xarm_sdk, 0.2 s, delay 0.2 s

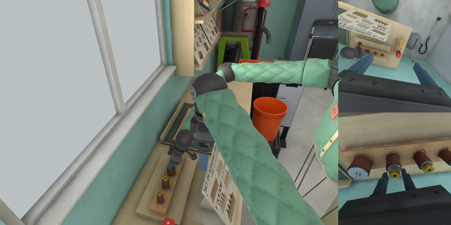R 826 41 151, 37 3 -93, -8 100 0, 37. L 619 319 582, 0 0 -100, 0 100 0, 110. Base. Camera 581 770 1058, 25 -77 -59, -96 -26 -6
right.set_servo_cartesian([826.3, 41.0, 150.8, 179.8, 21.9, -175.3])
right.set_gripper_position(286)
left.set_servo_cartesian([619.3, 318.6, 582.5, 180.0, -0.2, -179.9])
left.set_gripper_position(850)
base.move(0.0, 0.0, 0.0)

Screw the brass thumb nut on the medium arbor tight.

right.set_servo_cartesian([827.1, 42.2, 149.7, 180.4, 12.9, -150.4])
left.set_servo_cartesian([619.1, 318.6, 582.7, 180.0, -0.2, -180.0])
